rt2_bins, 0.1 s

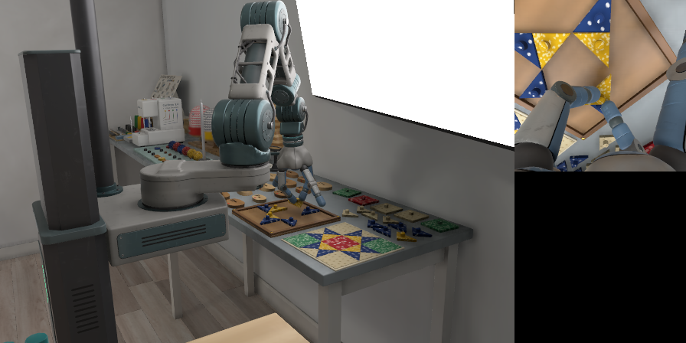R 482 132 55, 7 0 -100, 100 0 7, 10, tips 0 -13 158, 123 0 140, 0 15 158, -122 0 140. Base. Camera -245 -963 465, 46 85 -24, 87 -48 -3

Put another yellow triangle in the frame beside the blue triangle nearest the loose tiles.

0 129 128 123 128 128 128 245 128 128 128 128 128 128 128 128 128 128 128 128 128 128 128
